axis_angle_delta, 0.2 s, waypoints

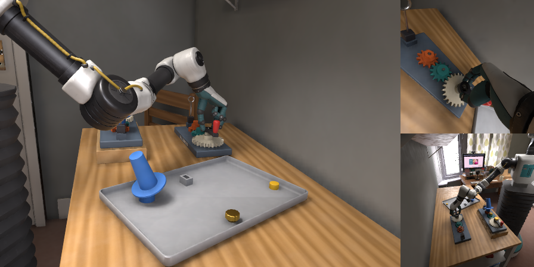R 477 -541 80, -11 4 -99, 72 -68 -11, 26, tips 16 26 124, 24 67 126, 7 67 125, -10 43 56, -22 42 51. Base. Camera -465 -768 354, 92 25 -29, 27 -96 4

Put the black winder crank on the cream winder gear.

position: -0.1 0.1 -0.3; rotation: -0.42 -0.91 0.00 4.5; gripper: 1.2; thumb: 0.3 3.3 -1.3; index: -0.3 -1.9 -0.6; middle: -0.1 -1.6 -0.7; ring: 0.0 0.0 0.0; little: 0.1 -0.1 0.1
base: -0.1 0.0 0.0
